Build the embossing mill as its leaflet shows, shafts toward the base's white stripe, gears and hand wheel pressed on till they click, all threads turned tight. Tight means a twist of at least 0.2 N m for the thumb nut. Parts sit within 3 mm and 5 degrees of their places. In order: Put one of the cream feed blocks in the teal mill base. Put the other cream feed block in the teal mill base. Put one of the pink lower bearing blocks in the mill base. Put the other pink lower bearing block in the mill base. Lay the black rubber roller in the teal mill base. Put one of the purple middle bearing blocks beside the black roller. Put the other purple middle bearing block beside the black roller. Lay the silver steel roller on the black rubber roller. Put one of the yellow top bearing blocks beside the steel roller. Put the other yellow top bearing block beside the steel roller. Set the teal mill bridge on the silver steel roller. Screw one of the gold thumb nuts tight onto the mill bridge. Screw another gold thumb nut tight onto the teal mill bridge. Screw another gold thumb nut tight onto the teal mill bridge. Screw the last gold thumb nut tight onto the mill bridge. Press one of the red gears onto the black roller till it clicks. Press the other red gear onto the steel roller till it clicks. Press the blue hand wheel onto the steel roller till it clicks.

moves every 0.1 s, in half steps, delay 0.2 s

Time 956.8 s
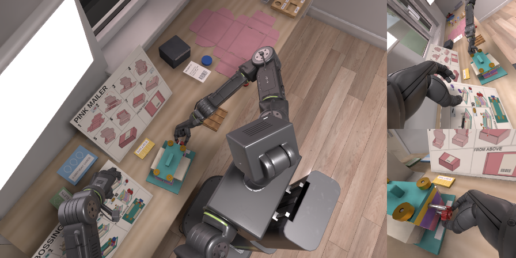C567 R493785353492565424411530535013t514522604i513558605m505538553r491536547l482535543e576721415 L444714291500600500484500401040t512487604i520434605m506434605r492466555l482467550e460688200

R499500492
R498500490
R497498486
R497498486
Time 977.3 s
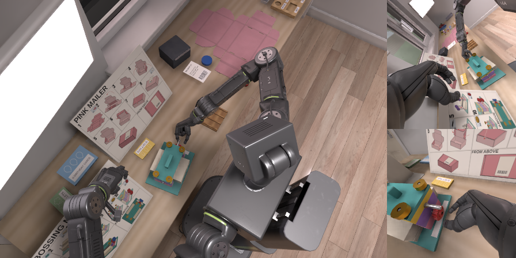C567 R493784355491565425411530536010t512523605i512556606m506536562r492534555l482533550e578721415 L448718295498600504465503406025t513477603i520439605m505439604r492466554l482467549e458688202

L546542539511558506500e470496547
L544542540513558505500t500501500e469494551
L544542538513556505500
L544542538511556506500
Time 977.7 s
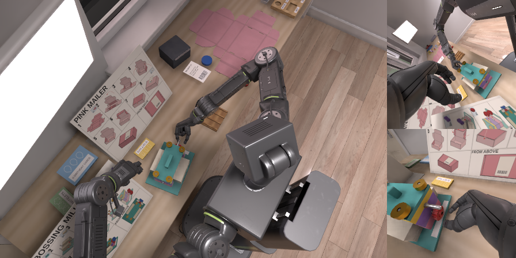C567 R493784355491565425411530536010t512523605i512556606m506536562r492534555l482533550e578721415 L456726302497599512434507425033t513483605i520438605m506438605r492466555l482467550e453688209

L546542538511556506500
L546542538511558506500
L544544538513558505500
L544542538513558505500e472514580
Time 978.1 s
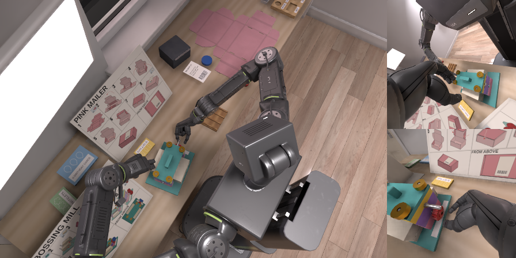C567 R493784355491565425411529536010t512523605i512556606m506536562r492534555l482533550e578721415 L464734310498598520412508453033t512484605i520438605m506438605r492466555l482467550e447689219

L544542538511558506500
L544542540511558506500
L544542538511556506500
L544542538513556505500e488522587
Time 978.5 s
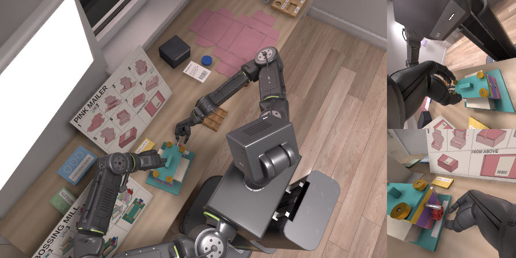C567 R493784355491565425411530536010t512523605i512556606m506536562r492534555l482533550e578721415 L471742317503596526401507488034t512484605i520438605m506438605r492466555l482467550e442691233

L541544537511554506500e492520587
L534550529511544506500e496526575
L525556520509532505500e498528553
L515558509505518502500
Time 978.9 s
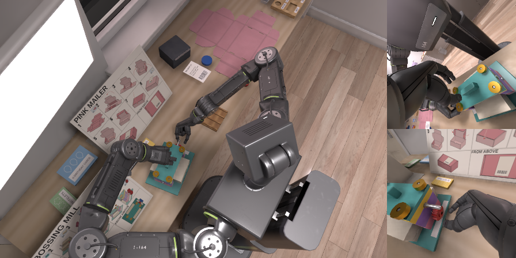C567 R493784355491565424411530536010t512523605i512556606m506536562r492534555l482533550e578721415 L479750325510595530403503523034t512484605i520438605m506438605r492466555l482467550e440695248

L507554501
L502548499
L501540497
L501524497
